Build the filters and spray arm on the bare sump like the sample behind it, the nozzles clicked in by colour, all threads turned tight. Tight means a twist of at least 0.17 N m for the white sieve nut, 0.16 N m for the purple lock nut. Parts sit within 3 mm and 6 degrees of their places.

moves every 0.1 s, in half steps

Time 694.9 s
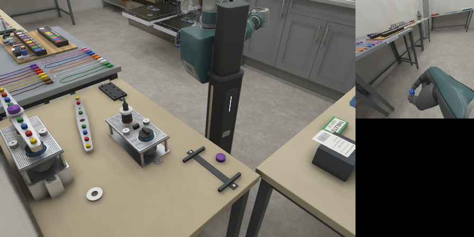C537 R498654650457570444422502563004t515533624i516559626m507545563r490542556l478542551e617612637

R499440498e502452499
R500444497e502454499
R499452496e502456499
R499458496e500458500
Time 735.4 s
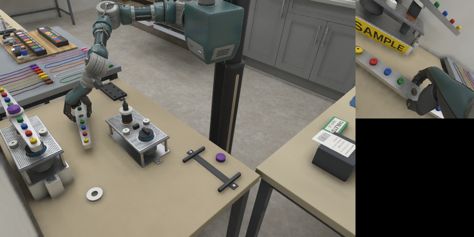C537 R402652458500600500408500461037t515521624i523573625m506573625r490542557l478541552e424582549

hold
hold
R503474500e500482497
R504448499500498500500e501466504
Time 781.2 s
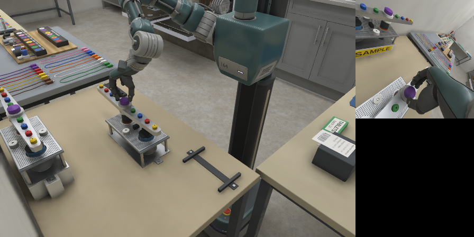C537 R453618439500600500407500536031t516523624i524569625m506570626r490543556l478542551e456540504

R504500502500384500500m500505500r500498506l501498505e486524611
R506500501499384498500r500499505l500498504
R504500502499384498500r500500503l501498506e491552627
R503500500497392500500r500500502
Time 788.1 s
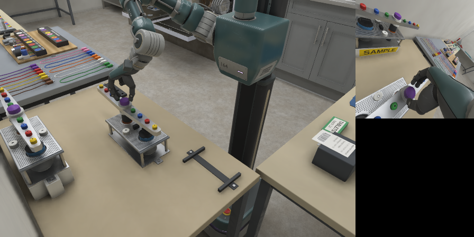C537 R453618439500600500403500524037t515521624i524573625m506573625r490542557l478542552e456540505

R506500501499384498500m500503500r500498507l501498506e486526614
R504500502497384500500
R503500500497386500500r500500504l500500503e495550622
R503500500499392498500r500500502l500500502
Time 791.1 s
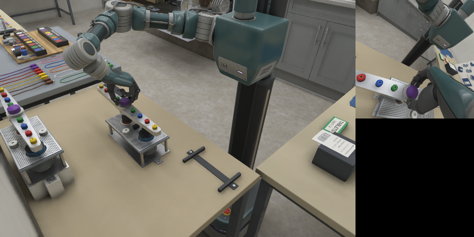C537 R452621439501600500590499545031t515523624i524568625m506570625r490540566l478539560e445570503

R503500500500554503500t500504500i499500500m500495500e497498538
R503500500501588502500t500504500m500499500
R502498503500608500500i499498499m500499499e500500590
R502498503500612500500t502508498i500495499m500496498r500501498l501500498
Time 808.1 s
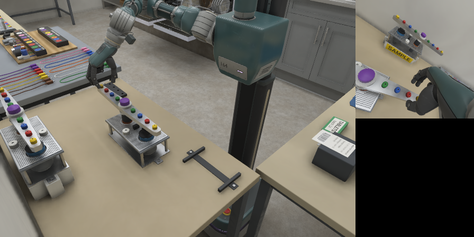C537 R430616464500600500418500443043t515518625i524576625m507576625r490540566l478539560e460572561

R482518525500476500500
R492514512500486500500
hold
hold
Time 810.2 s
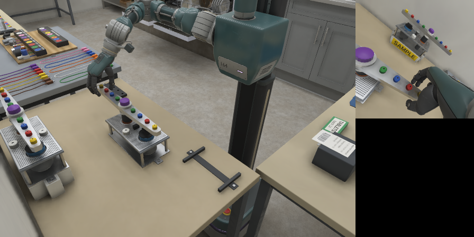C537 R427628468500600499425500434038t515521625i524574625m507574625r490540566l478539560e462577566

R504498499t500506499i500495500m500496500
Rt500505500i500495500m500494500
Rt500505500i500495500m500494500
R502498499i500495500m500495500
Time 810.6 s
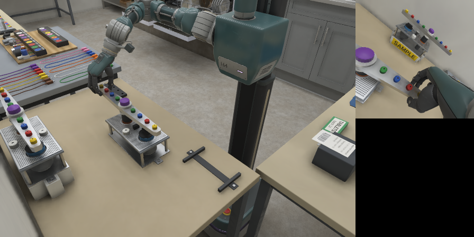C537 R427627468500600499425500434028t515525625i524568626m507568626r490540566l478539560e462577566

Rt500501500i499499500m500499500
Rt500506498i499497499m500498499
Rt501511497i499496499m500496498r500500497l501500497
Rt501513497i499494499m499494498
Rt501512497
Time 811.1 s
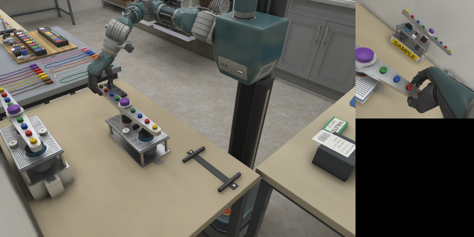C537 R427627467500600499425500434026t515527624i524568626m506567625r490540563l479539557e462577566

Ri499493498r500500497l501500497
Rm500494498
Rr500500497
Rt501512497r500501497l500500498
R504498502
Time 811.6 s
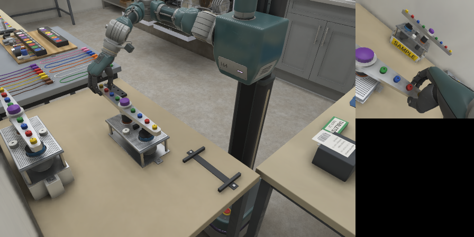C537 R427627467500600499425500434025t515527624i523567625m506567625r490540559l479539554e462577566

R507498502500502500500i500494499r500501497l500501498
R507498502500504500500
hold
Rr500501499l500501499
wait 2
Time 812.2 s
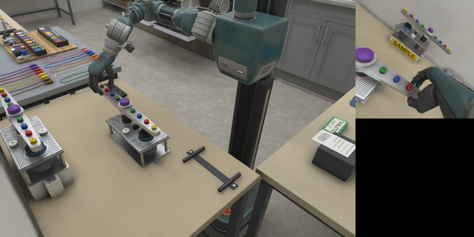C537 R428627468500600499424500436026t515526624i524568626m506567625r490542557l478541552e463578566

Rt500506499i499497499m500497499
Rt499500500i500499500m500499500r500499500
Rt500499500i500501500m500501500
Rt500499500i500502500m500502500
Rt500498500i500503500m500503500
Rt500498500i500503500m500503500
Rt500492500i500508500m500508500r500500502l500499502
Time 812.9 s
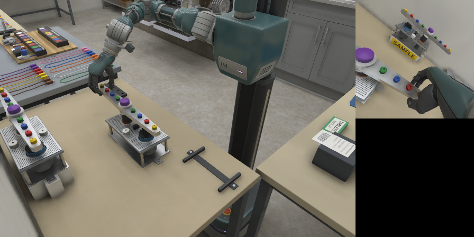C537 R428627468500600499424500436033t515523625i524571626m506571626r490541557l478541552e463578566

Rt500487500i500512500m500512500r500501505l501498505
Rt500487500i500512500m500512500r500500505
hold
Rr500500502l500500502
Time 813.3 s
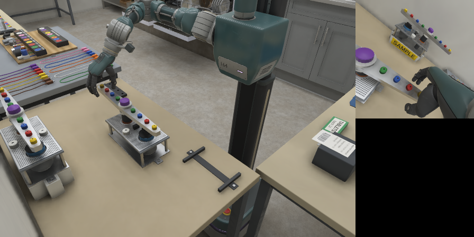C537 R428627468500600499424500436058t514510625i524584626m506583626r490541562l479539556e463578566

Rr500500502l500500502
Rm500501500
Rr500500502l500500502
Rr500500502
hold
R503486500
R503466500
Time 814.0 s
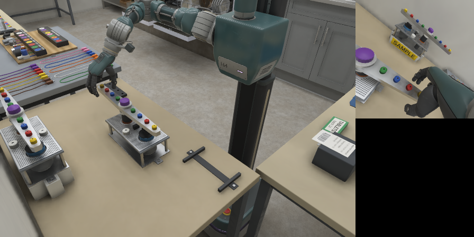C537 R428627468500600500424500436060t514509625i524584626m506584626r490541566l478539559e463577566

R509442505
R521422514
R543426532
R567448552
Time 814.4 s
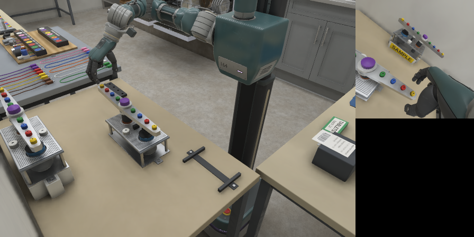C537 R432613471500600499423500436060t514509625i524584626m506584626r490541566l478539559e465578569

R581474566
R586490570e560568552
R577498561e555572543
R560500547
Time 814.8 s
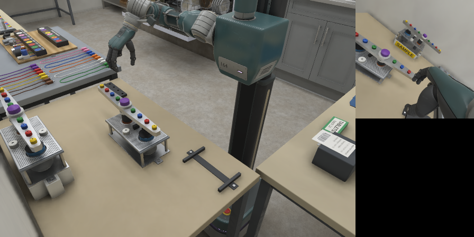C537 R448610485499600499423499436060t514509625i524584626m506584626r490541566l478539559e476590579

R540500527
R519502511
hold
R502500499
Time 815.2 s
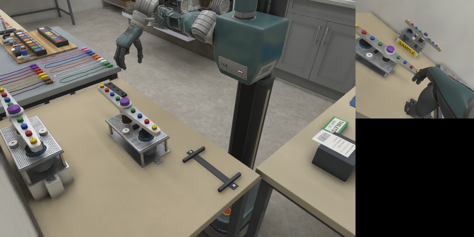C537 R453610489500600499423500436060t514509625i524584626m506584626r490541566l478539559e479594581

hold
hold
hold
hold
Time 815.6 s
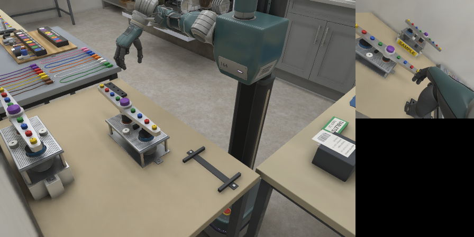C537 R453610489500600500423500436060t514509625i524584626m506584626r490541566l478539559e479594581

hold
hold
hold
hold
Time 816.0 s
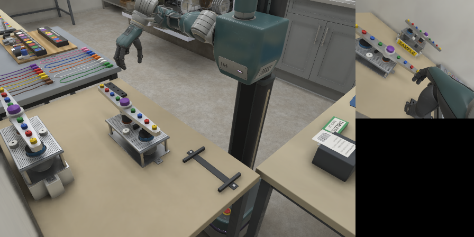C537 R452610489500600500423500436060t514509625i524584626m506584626r490541566l478539559e479594581

done
